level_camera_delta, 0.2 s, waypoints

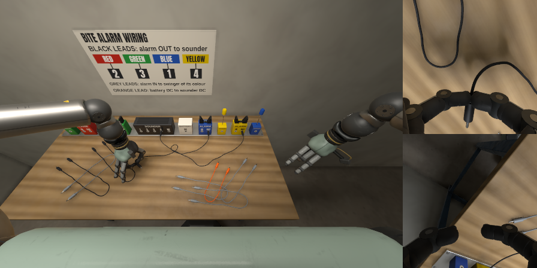R 447 534 297, -15 99 9, -77 -6 -64, 25, tips 0 -22 129, 23 102 129, 0 20 131, -23 103 129. L -308 591 282, 4 99 -10, 59 5 81, 0, tips 0 10 129, 23 -92 138, 0 -6 131, -23 -84 142. Base. Head 0 52. Camera 662, 0 79 62, 100 0 0

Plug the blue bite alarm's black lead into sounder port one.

R500500500500500500500t500500500i500500500m500500500r500500500 L495501516501470501500t500488492i500501500m500521485r500502501 B500500500 E499500
